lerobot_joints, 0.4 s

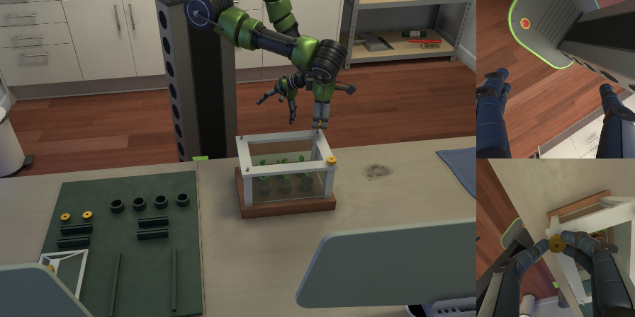R joints -27 24 60 37 -100 69, 496 64 944, 0 -1 -100, 76 -65 0, 15, tips 0 -17 145, 12 16 146, -12 16 146. L joints 34 -10 45 0 -95 0, 78 218 704, -28 -20 -94, -77 -53 34, 126, tips 0 75 145, 12 -74 147, -12 -74 147. Torso joints 825. Base. Camera 1252 -646 1640, -67 39 -63, 52 85 -3
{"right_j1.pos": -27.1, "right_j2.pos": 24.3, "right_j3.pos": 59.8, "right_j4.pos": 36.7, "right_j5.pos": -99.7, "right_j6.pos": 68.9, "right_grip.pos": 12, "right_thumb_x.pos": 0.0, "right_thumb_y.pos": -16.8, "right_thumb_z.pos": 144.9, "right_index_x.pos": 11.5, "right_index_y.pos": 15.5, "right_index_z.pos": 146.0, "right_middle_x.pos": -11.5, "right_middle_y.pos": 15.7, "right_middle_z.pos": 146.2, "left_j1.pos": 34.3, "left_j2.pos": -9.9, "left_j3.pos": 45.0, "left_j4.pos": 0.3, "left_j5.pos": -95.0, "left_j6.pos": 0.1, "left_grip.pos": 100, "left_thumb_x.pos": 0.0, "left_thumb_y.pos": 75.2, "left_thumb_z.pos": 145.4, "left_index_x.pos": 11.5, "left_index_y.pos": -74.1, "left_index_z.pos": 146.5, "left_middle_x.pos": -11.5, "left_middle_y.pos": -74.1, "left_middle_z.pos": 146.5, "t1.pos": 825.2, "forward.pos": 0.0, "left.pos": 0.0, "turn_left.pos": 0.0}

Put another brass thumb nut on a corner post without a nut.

{"right_j1.pos": -27.1, "right_j2.pos": 24.8, "right_j3.pos": 57.0, "right_j4.pos": 36.5, "right_j5.pos": -97.7, "right_j6.pos": 67.4, "right_grip.pos": 1, "right_thumb_x.pos": 0.0, "right_thumb_y.pos": -10.1, "right_thumb_z.pos": 142.7, "right_index_x.pos": 11.5, "right_index_y.pos": 10.7, "right_index_z.pos": 144.8, "right_middle_x.pos": -11.5, "right_middle_y.pos": 8.0, "right_middle_z.pos": 143.4, "left_j1.pos": 34.3, "left_j2.pos": -9.9, "left_j3.pos": 45.0, "left_j4.pos": 0.4, "left_j5.pos": -95.0, "left_j6.pos": 0.1, "left_grip.pos": 100, "left_thumb_x.pos": 0.0, "left_thumb_y.pos": 75.2, "left_thumb_z.pos": 145.4, "left_index_x.pos": 11.5, "left_index_y.pos": -74.1, "left_index_z.pos": 146.5, "left_middle_x.pos": -11.5, "left_middle_y.pos": -74.1, "left_middle_z.pos": 146.5, "t1.pos": 825.2, "forward.pos": 0.0, "left.pos": 0.0, "turn_left.pos": 0.0}
